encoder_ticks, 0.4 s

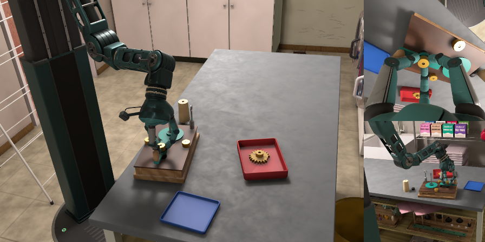R joints -1 19 78 -36 -81 -113, 519 -56 91, 0 1 -100, -42 91 1, 22, tips 0 -21 153, 15 9 151, -17 10 152. Torso joints 821. Base. Camera 1246 -664 747, -61 59 -52, 73 68 -7
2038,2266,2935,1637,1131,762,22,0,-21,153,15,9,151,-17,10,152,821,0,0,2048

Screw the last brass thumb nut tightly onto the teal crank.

2040,2413,2690,1640,841,1288,6,0,-9,148,5,3,146,-5,3,146,821,0,0,2048
